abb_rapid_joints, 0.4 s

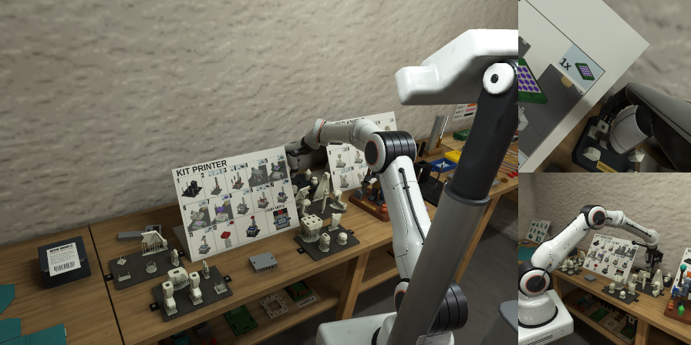R joints -1 43 70 19 39 -56, 845 89 80, 4 1 -100, 89 45 4, 22, tips 20 44 176, 33 88 177, 9 88 178, -15 61 80, -31 60 72. Torso joints 441. Base. Camera -382 518 853, 83 -22 -51, -22 -97 6
MoveAbsJ [-0.5,43.3,69.8,19.3,39.3,-56.0], vmax, fine, tool0;
g_MoveTo 22.4;
Set_thumb [20.3,44.0,175.7];
Set_index [33.3,87.7,177.3];
Set_middle [8.6,87.7,177.6];
Set_ring [-14.7,61.2,79.5];
Set_little [-31.3,59.7,72.4];
Set_torso [441.1];
Set_base [0.0,0.0,0.0];

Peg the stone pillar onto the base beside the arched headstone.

MoveAbsJ [-0.5,43.3,69.8,19.1,39.5,-55.9], vmax, fine, tool0;
g_MoveTo 26.2;
Set_thumb [20.3,41.8,176.1];
Set_index [33.3,90.1,177.7];
Set_middle [8.8,90.1,178.1];
Set_ring [-15.0,61.7,79.1];
Set_little [-30.7,59.6,72.4];
